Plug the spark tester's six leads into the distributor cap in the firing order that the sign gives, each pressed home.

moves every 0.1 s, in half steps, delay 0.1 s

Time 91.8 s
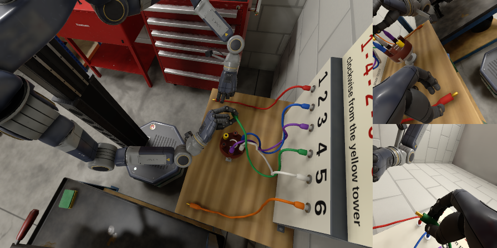C564 R524646324598507518494422562010t519533625i525558626m510557624r490543556l478541551e400655294 L518684373491600502522500598028t515474624i524432625m507432625r490460566l479461559e486593443

R496504498482500498500
R498506496472500498500
R499508494466500495500
R499510492464500495500
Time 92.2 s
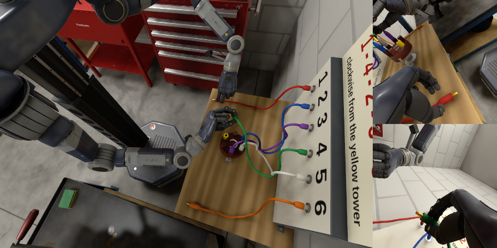C564 R524647324598509517493432573010t519532625i525558626m509557624r490543556l478541551e400655293 L518684373491600502522500598028t515474624i524432625m507432625r490460566l479461559e486593443

R499510494462500495500
R499510492462500495500
R499512492462500493500
R501512490462500493500t501538480m496486492
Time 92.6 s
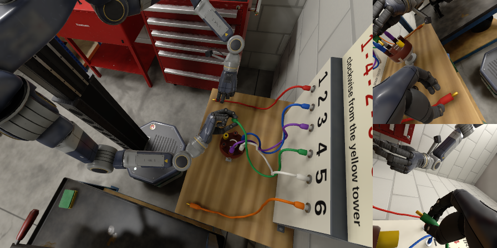C564 R524651322599509514491459591010t520532625i525558626m509557624r490543556l478541551e401654292 L518684373491600502522500598028t515474624i524432625m507432625r490460566l479461559e486593443

R501512490462500493500
R499510488462500493500
R499510488462498493500
R501512486464500493500t499537481
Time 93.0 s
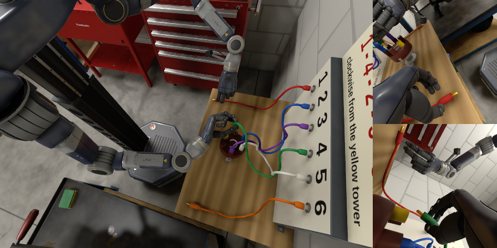C564 R525653320599507512489483598010t520533624i525559626m508557624r490543556l478541551e401654290 L518684373491600502522500598028t515474624i524432625m507432625r490460566l479461559e486593443

R501510486468500493500
R501506490476500496500
R501504492484500497500
hold
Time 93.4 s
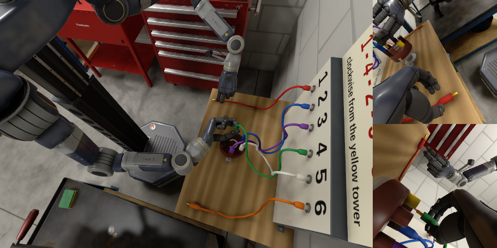C564 R525655317599505511489505599010t519533624i525559626m508557624r490543556l478541551e402654289 L518684373491600502522500598028t515474624i524432625m507432625r490460566l479461559e486593443

hold
hold
R496500500 L496508498
R496504500t498537481m497486493 L496518498
R496508498 L496530498
